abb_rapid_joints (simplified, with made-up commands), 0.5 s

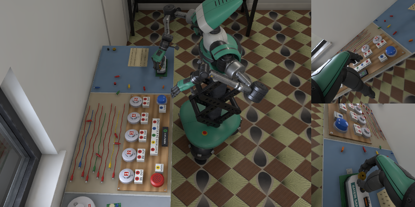R joints 84 54 -79 134 57 -68 46, 410 -49 69, 0 0 -100, 80 60 0, 19, tips 16 30 124, 24 63 125, 6 65 126, -10 42 56, -22 42 51. L joints 101 110 -61 128 105 -77 7, 359 376 245, 0 0 -100, -97 26 0, 96, tips 15 12 123, 21 -106 124, 4 -106 125, -13 -107 122, -28 -104 102. Torso joints 221. Base. Camera 708 1504 1563, -10 -63 -77, -98 20 -4
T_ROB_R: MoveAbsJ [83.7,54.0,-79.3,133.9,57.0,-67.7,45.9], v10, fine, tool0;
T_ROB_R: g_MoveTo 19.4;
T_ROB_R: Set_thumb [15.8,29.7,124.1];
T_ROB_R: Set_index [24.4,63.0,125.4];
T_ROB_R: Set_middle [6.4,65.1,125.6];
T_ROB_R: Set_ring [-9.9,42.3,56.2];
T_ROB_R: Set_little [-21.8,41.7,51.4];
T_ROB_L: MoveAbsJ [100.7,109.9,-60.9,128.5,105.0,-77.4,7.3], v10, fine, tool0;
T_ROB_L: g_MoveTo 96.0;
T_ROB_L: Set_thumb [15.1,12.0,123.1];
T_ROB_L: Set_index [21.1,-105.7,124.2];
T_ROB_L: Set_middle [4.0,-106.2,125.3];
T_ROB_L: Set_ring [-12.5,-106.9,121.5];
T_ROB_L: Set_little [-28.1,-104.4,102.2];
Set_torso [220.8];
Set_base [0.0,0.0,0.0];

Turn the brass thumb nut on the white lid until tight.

T_ROB_R: MoveAbsJ [84.6,50.9,-77.3,114.6,102.9,-64.1,-35.1], v200, fine, tool0;
T_ROB_R: g_MoveTo 29.0;
T_ROB_R: Set_thumb [15.9,25.2,124.0];
T_ROB_R: Set_index [24.1,68.2,125.7];
T_ROB_R: Set_middle [6.4,70.4,125.6];
T_ROB_R: Set_ring [-10.0,42.2,56.3];
T_ROB_R: Set_little [-21.5,41.7,51.4];
T_ROB_L: MoveAbsJ [100.7,109.8,-60.8,128.4,105.0,-77.5,7.3], v10, fine, tool0;
Set_torso [219.8];
Set_base [0.1,0.0,0.0];
